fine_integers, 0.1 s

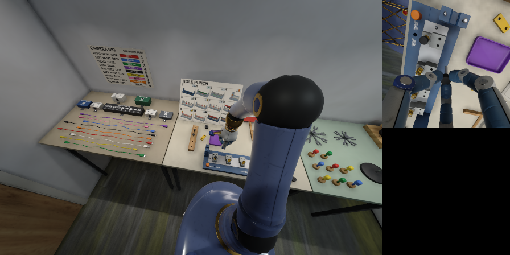R 433 52 141, 0 1 -100, 98 -21 0, 11, tips 0 -14 146, 11 6 146, -11 6 146. Base. Camera 14 164 790, 61 11 -79, 18 -98 0
43314,5207,14104,-24404,-19669,-190,1073,0,-1419,14559,1143,619,14582,-1122,637,14584,0,0,0

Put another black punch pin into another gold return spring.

39225,1931,14083,-24544,-19430,-70,0,0,-713,14175,141,104,13986,-222,132,14091,7,24,0
